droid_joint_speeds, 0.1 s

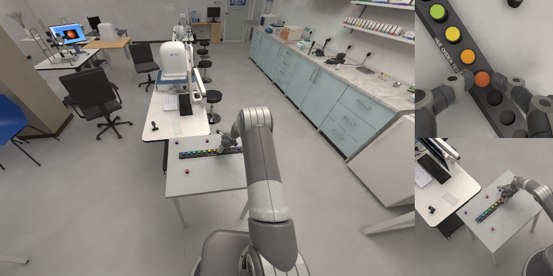R joints -7 59 -8 81 40 43 -25, 751 125 53, 21 37 -91, 91 -41 4, 19, tips 0 -24 176, 30 100 173, 0 18 178, -30 100 174. Torso joints 827. Camera 21 163 898, 70 5 -72, 8 -100 0

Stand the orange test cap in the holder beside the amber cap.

[0.00, 0.00, 0.00, 0.00, 0.00, 0.00, 0.00, 0.97, 0.000, 0.000, 0.000, 0.000, 0.000, 0.000, 0.000, 0.000, 0.000, 0.000, 0.000, 0.000, 0.000]
